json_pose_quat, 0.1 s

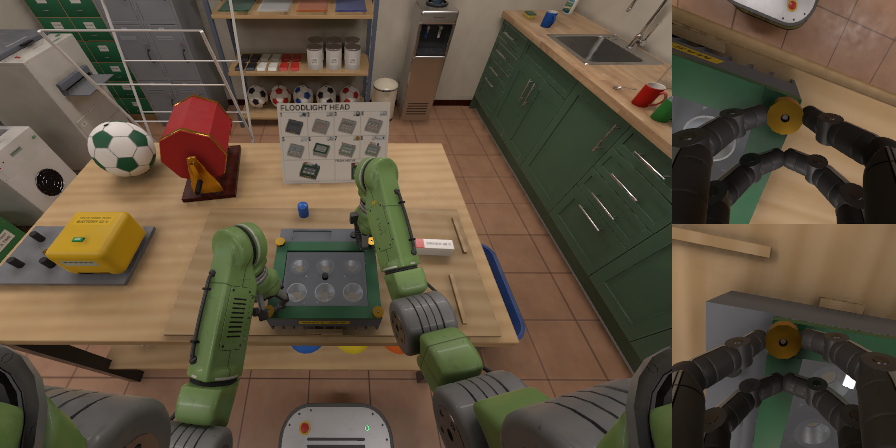R 558 -86 124, 0 1 -100, -98 -20 0, 21, tips 19 -19 146, 18 19 146, -18 5 142, -18 -7 142. L 372 171 124, -1 0 -100, -32 95 0, 22, tips 18 19 146, 18 -18 146, -18 -6 142, -18 6 142. Base. Head 0 52. Camera 108 0 778, 62 0 -79, 0 -100 0
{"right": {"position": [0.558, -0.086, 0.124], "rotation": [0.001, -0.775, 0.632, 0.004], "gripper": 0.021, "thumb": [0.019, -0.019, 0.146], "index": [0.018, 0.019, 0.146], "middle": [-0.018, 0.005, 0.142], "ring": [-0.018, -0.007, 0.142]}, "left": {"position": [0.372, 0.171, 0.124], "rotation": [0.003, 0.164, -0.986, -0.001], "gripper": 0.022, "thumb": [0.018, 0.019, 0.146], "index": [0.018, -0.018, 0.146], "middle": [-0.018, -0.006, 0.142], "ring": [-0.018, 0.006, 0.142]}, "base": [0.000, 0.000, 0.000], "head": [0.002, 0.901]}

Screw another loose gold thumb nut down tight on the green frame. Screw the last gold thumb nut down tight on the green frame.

{"right": {"position": [0.569, -0.086, 0.124], "rotation": [0.002, -0.581, 0.814, 0.003], "gripper": 0.006, "thumb": [0.019, -0.005, 0.140], "index": [0.018, -0.002, 0.138], "middle": [-0.018, -0.002, 0.139], "ring": [-0.018, 0.000, 0.139]}, "left": {"position": [0.374, 0.162, 0.124], "rotation": [0.001, -0.102, -0.995, 0.001], "gripper": 0.007, "thumb": [0.018, 0.005, 0.141], "index": [0.019, 0.000, 0.139], "middle": [-0.018, 0.000, 0.140], "ring": [-0.018, 0.000, 0.140]}}
